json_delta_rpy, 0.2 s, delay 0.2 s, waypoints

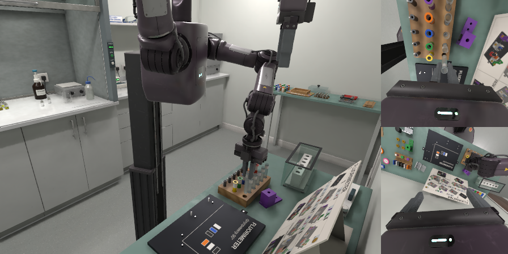R 392 -268 586, 0 0 -100, 0 100 0, 110. L 349 -74 139, 0 0 -100, 90 -43 1, 14. Base. Camera 348 -857 639, -26 89 -38, 96 29 2

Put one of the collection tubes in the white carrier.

{"right": {"position": {"x": -0.1, "y": 0.4, "z": 0.2}, "rotation": {"roll": -0.1, "pitch": -0.1, "yaw": 0.0}}, "left": {"position": {"x": 15.3, "y": 20.3, "z": 91.7}, "rotation": {"roll": 0.6, "pitch": 0.1, "yaw": 0.1}, "grip": 0.10}, "base": {"forward": 0.1, "left": -0.2, "turn_left": 0.0}}
